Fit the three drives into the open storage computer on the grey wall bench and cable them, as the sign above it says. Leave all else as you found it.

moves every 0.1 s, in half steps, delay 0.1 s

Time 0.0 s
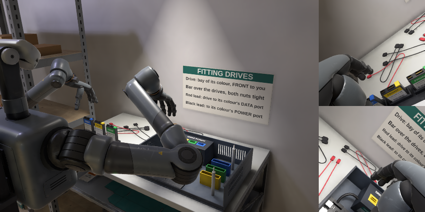C520 R499604503500600500551500586096t517487622i529606624m506607625r482607621e516601408 L409603550500600500448500415096t517513622i529394623m506393625r482393621e322608531

hold
R500496500 L500496500
R500488500e500490500 L500490500e500490500
R500478500e500478500 L500478500e498478499
R500468500e500466497 L498468499e498466499
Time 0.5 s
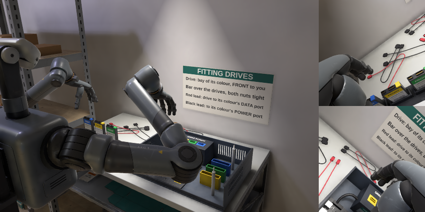C520 R499603503500600500551500586096t517487622i529606624m506607625r482607621e516600409 L409601550500600500448500415096t517513622i529394623m506393625r482393621e322607532

R498460499e500460500 L498458499e500460500
R498450499e500454503 L500450500e503454503
R500446500e500452503 L500448500e505452504
R500454500e502456501 L500454500e502456501
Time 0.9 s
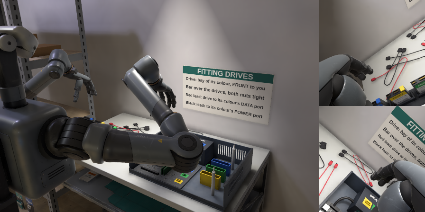C520 R499593503500600500551500586096t517487622i529606624m506607625r482607621e516592409 L409591550500600500448500415096t517513622i529394623m506393625r482393621e322598532

R500460500e500460500 L500458500e500460500
R500460500e500460500 L500458500e500458500
R500458500e500460500 L500458500e500458500
R500456500e500458500 L500458500e502458501
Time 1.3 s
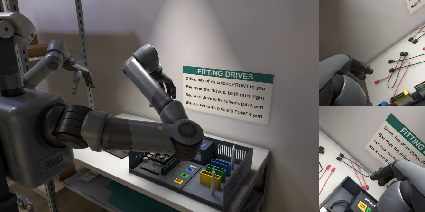C520 R499583503500600500551500586096t517487622i529606624m506607625r482607621e517580409 L409581550500600500448500415096t517513622i529394623m506393625r482393621e322587532

R500462500e498462499 L500462500e500462500
R500462500e500462497 L500462500e498462499
R500458500e498458499 L500460500e500458500
R498456499e500456500 L500458500e500456500
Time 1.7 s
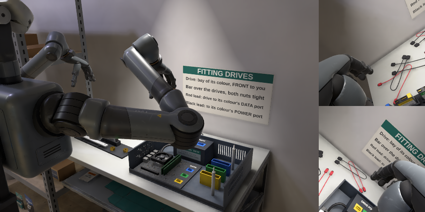C520 R499575503500600500551500586096t517487622i529606624m506607625r482607621e516574409 L409573550500600500448500415096t517513622i529394623m506393625r482393621e322580532

R498458499e500458500 L500458500e500458500
R500458500e500458500 L500456500e502458501
R500460500e500460500 L500458500e500460500
R500460500e500460500 L500460500e500460500
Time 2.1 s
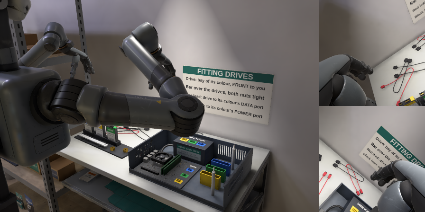C520 R499566503500600500551500586096t517487622i529606624m506607625r482607621e517565409 L409564550500600500448500415096t517513622i529394623m506393625r482393621e322571532

R500460500e500460500 L500462497e498460499
R500460500e498460499 L500460497e498460499
R500462500e500460497 L500460500e498458499
R500468500e500460494 L500466500e495462496
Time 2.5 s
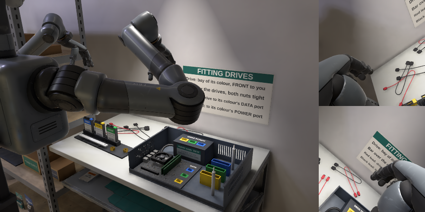C520 R499557503500600500551500586096t517487622i529606624m506607625r482607621e516556409 L409555550500600500448500415096t517513622i529394623m506393625r482393621e322562532

R501478498e500470494 L500478500e495472496
R501488498 L500490500
R500494500
hold
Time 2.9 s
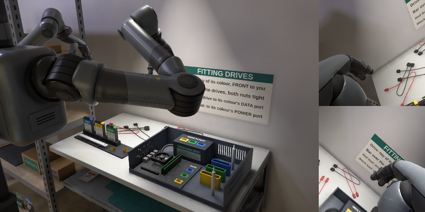C520 R499553503500600500551500586096t517487622i529606624m506607625r482607621e516550408 L409552549500600500448500415096t517513622i529394623m506393625r482393621e322556531

hold
hold
hold
B499500506
B496500520
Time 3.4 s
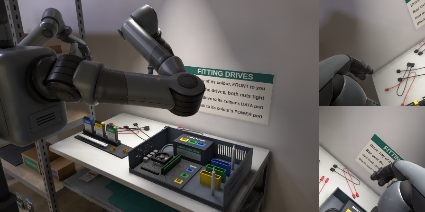C520 R499553503500600500551500586096t517487622i529606624m506607625r482607621e516550408 L409552550500600500448500415096t517513622i529394623m506393625r482393621e322557531

R497500500 L497498500 B492500539
R494498500 L493498499 B489499555
R492496501 B488499561
B489499556
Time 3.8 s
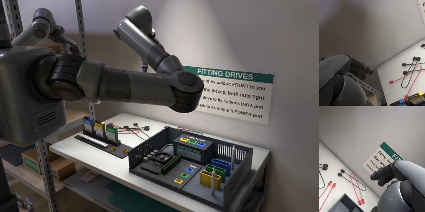C520 R487553513499600500541500591096t517487622i529606623m506607625r482607621e515550424 L391552548499600500459500409096t517513622i529394623m506393625r482393621e304556517

B492500543
B495500524
R508502499
R507502498 L507500501
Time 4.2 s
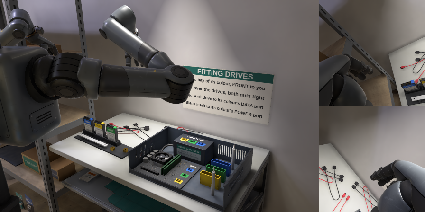C520 R473553521500600500530500595096t517487622i529606623m506607625r482607621e513550433 L375551545500600500469500405096t517513622i529394623m506393625r482393621e295557507

hold
hold
hold
hold
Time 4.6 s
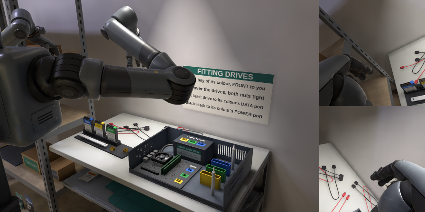C520 R475553520500600500531500595096t517487622i529606624m506607625r482607621e513550432 L376551545500600500468500405096t517513622i529394623m506393625r482393621e296556508

hold
hold
Re496512507
Re487538521
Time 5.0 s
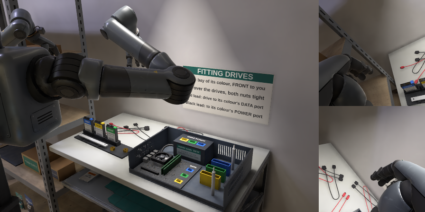C520 R475553520500600500531500595096t517487622i529606623m506607625r482607621e513550432 L376551545500600500468500405096t517513622i529394623m506393625r482393621e295556508

Re477558533
Re470562538
Re466560539
Re463556540
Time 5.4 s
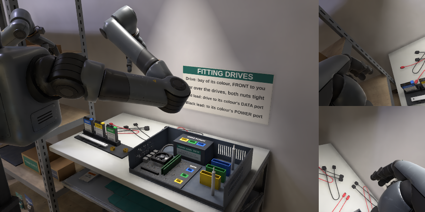C520 R475553520500600500531500595096t517487622i529606623m506607625r482607621e509560438 L376551545500600500469500405096t517513622i529394623m506393625r482393621e295556508

Re459552538
Re467538529
hold
L501500498
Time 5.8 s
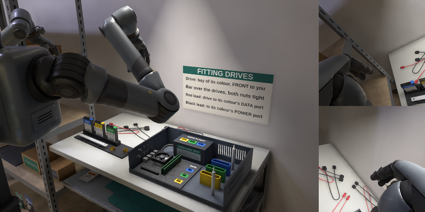C520 R475553520499600500531500595096t517487622i529606623m506607625r482607621e500571446 L376552545500600500469500405096t517513622i529394623m506393625r482393621e295556508

R501500498
hold
hold
R477522517500502500500t500505501i499495501m500494500r500495500e508490497
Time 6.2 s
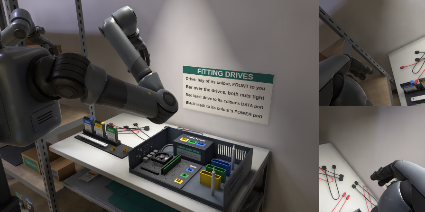C520 R475553520500600500531500595096t517487622i529606623m506607625r482607621e501571446 L376551545500600500469500405096t517513622i529394623m506393625r482393621e295556508

R453546536500504500500t500511502i499489501m500489500r501489500e515476495
R440560546500506500500i499489501m500488500r501488500e518464500
R436566550500508500500t500512500i499488500m500488500r501489500e507470517
R433570553500508500500t500511500i499488500m500488500r501488500e486494535
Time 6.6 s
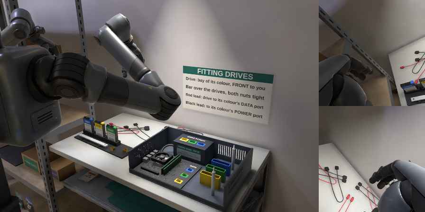C520 R467561527500600499533500594083t517496624i528596625m506597625r483597621e503567446 L376551545500600500469500405096t517513622i529394623m506393625r482393621e296556508

R432570555502508501500t500510500i499489500m500488500r501488500 L499500502
R430570553502506501500t500512500i499489500m500488500r501488500
R430570553503506500500t500512500i499489500m500488500r501488500
R431568552503506500500t500510500i500495500m500495500r500495500
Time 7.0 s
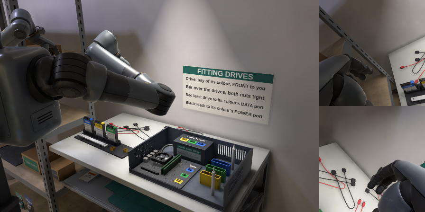C520 R453576538500600499539501592057t517509624i527582625m506583625r484583621e498568455 L376552545500600500469500405096t517513622i529394623m506393625r482393621e295556508

R433568550502508501500t500502500i500495500m500495500r500495500
R433568550502508501500t500502500
R433570553500508500500t500503499i500497499
R433568553501506498500t501519497i499489498m500495499
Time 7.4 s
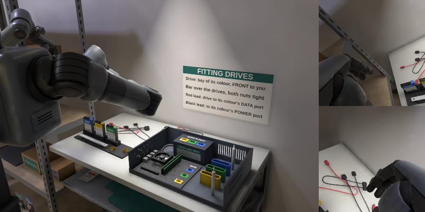C520 R438591549500600499544501590041t517517624i526575625m506575625r485575621e487572465 L376551545500600500469500405096t517513622i529394623m506393625r482393621e295556508

R431568552503506500500t500502500i500499500m500499500e438506539
R433568550502508501500i500502501m500501500e435504536
R434568552502508501500e427504535
R433568553502508501500i500503500m500501500e419502533
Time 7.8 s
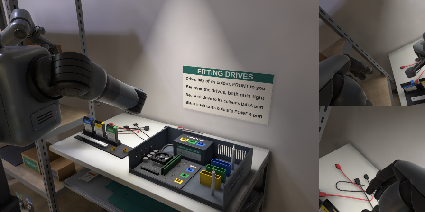C520 R424606561500600499548501587032t517524623i526571624m506573624r485574621e473574473 L376551545500600500469500405096t517513622i529394623m506393625r482393621e295556508

R432564555502508501500e412496532
R428558556503508500500
R428550556503506500500
R438538547502506501500e403464524
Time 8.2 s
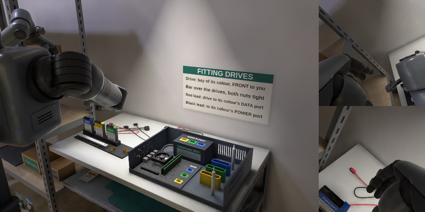C520 R409620573500600499554501584037t517520624i526574625m506574624r485574621e453573481 L376552545500600500469500405096t517513622i529394623m506393625r482393621e295556508

R454524535502506501500e422458520
R476510522e454472510
hold
hold
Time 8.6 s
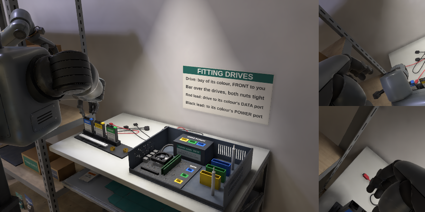C520 R399626581500600500556500583037t517520624i526574625m506574624r485574621e436566485 L376552545500600500469500405096t517513622i529394623m506393625r482393621e295556508

hold
R494510498t500503500i500498500m500497500r500497500e497496500
R488522495t500505500i500496500m500495500r500495500e493496499
R488530495t500505500i500496500r500495500e490496499
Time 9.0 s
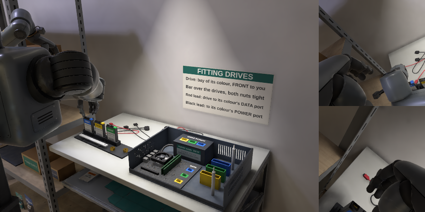C520 R399627581500600500556500583036t517520624i526574625m506573624r485574621e436565485 L376551545500600500469500405096t517513622i529394623m506393625r482393621e295556508

R491536495t500505500i500496500m500495500r500495500e486496498
R496530499502500501500t500504500i500496500m500495500r500495500e487498500
R500520500t500504500i500496500m500495500r500494500e493500499
R500512500t500504500i500496500m500495500r500494500
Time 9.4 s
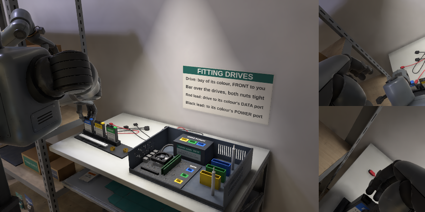C520 R397634580500600500556500583025t517527624i525569625m506567625r486567621e433565485 L376551545500600500469500405096t517513622i529394623m506393625r482393621e295557508

R500504500t500504500i500496500m500495500r501494500
Rt500504500i500496500m500495500r501494500
Rt500504500i500496500m500495500r501494500
Rt500505500i500495500m500495500r501494500
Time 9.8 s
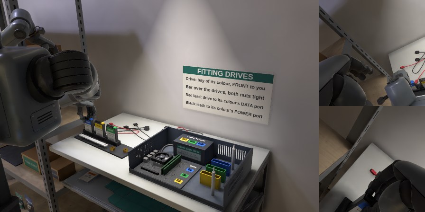C520 R396636580499600500556500583015t517531624i525564625m506561625r486560621e432565485 L376552545500600500469500405096t517513622i529394623m506393625r482393621e295556508

Rt499500500i500495500m500500499r501494500
R503500500t500506498i500498499m500498499r500498499
Rt501519494i499493497m500495498r500498499
R501500498t503530488i499487495m500492497r500500499 L501494498
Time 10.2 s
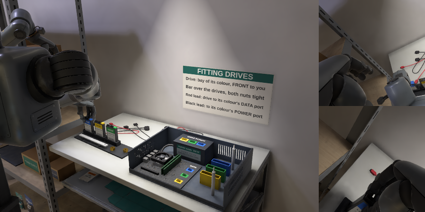C520 R397636580499600500556500583012t517531624i525561625m506559624r487556622e432565485 L376552545500600500469500405096t517513622i529394623m506393625r482393621e295556508

R500492500t503532486i499484494m500491496r500495498 L503468497507506498500e487468500
R500482500m500490496e512486508 L501440496514510496500e471438494
R498458499e527474515 L500416494518514497500e474432493
R500432494t504530487i499483493r500494497e538470517 L499406492520516496500e490450502
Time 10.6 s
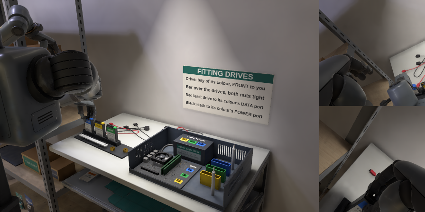C520 R397634580499600500556500583009t517534623i525561624m506559625r487556622e434564486 L376545545501600505465505406096t517513622i529394623m506393625r482393621e293550507

R499410489 L502406491521516494500
R501400480499500502500 L502412494520516496500
R516404469 L501426496517512496500
R537418460 L501446496513508498500
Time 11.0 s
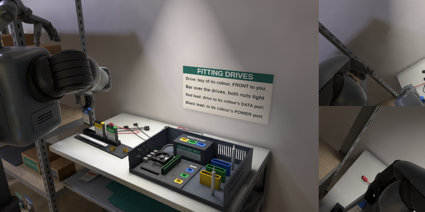C520 R397617578499600501556500583009t517534623i525561624m506558625r487556621e444557489 L377526545506598519455520413096t517513622i529394623m506393625r482393621e292541508

R563448451e597488489 L500472497
R584478446498498499500m500490495r500496498e609496475 L501490498503502500500
R595496445e607504465
R595500445e602504456
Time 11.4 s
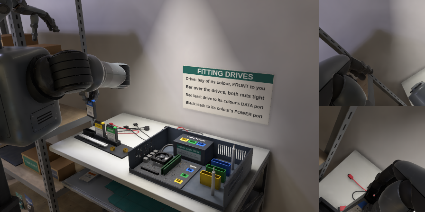C520 R411605566499600501555500583009t517534623i525561624m506558625r487556621e470555484 L377518544508597525451525416096t517513622i529394623m506393625r482393621e293539509

R594502444
R594500444497498500500
R592500445 L498500499
R592500445498498499500e579490433
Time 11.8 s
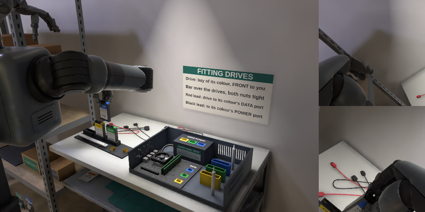C520 R429605556499600501555500584009t517534623i525561624m506558625r487556621e485556475 L377518544508597525451525416096t517513622i529394623m506393625r482393621e293539509

R592502445e574486427
R594502446e568484421
R594500446e563476417
R592498445498498499500
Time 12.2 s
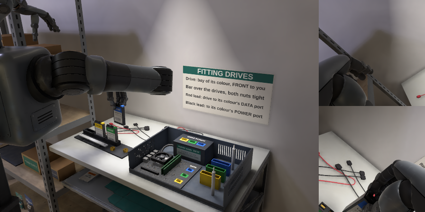C520 R449605544499600500554500584009t517534623i525560624m506558625r487556621e501553459 L377518544508597525451525416096t517513622i529394623m506393625r482393621e293539509

R592498445
R594500444
R594500444
R592498445e526446406
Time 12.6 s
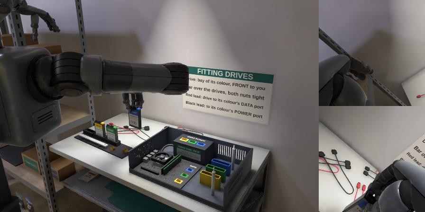C520 R471606530500600500553500585009t517534623i525560624m506558625r487556621e513545434 L377518544508597525451525416096t517513622i529394623m506393625r482393621e293539509

R592498445500498500500e516436408
R592498445t503530487m500489495r500497499
R592500445
R591498447
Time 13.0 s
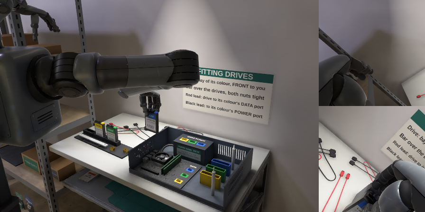C520 R489605519500600500552500585009t517534623i525560624m506558625r487556621e515535419 L377518544508597525451525416096t517513622i529394623m506393625r482393621e293539509

R592498445498498499500
R594498444
R594498444
R592498445500500500500
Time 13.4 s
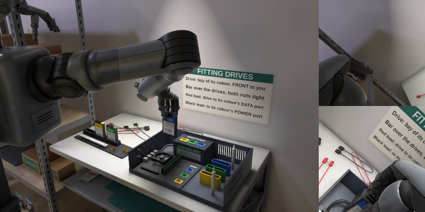C520 R508605507500600500551500586009t517534623i525560624m506558625r487556621e512522404 L377518544508597525451525416096t517513622i529394623m506393625r482393621e293539509

R594498446
R591500447500498500500
R592500445
R592500445
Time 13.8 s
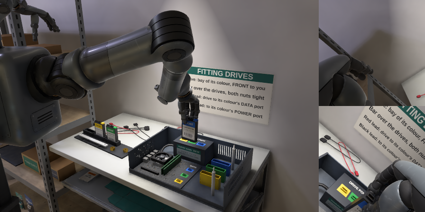C520 R528605496500600500551500586009t517534623i525560624m506558625r487556621e507512396 L377518544508597525451525416096t517513622i529394623m506393625r482393621e293539509

R592500445
R588508447498498499500
R572534456
R552562468
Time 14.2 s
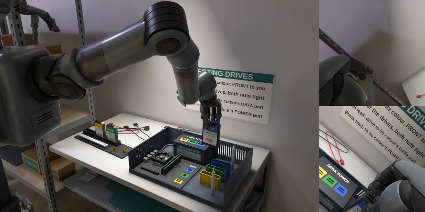C520 R548606484500600500550500587009t517534623i525560624m506558625r487556621e505509394 L377518544508597525451525416096t517513622i529394623m506393625r482393621e293539509

R528570482
R512558495
R501532498
R498508499
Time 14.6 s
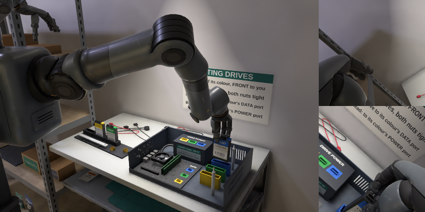C520 R555620479500600500550501587009t517534623i525560624m506558625r487556621e509516397 L377518544508597525451525416096t517513622i529394623m506393625r482393621e293539509

hold
hold
Rm500488494
hold
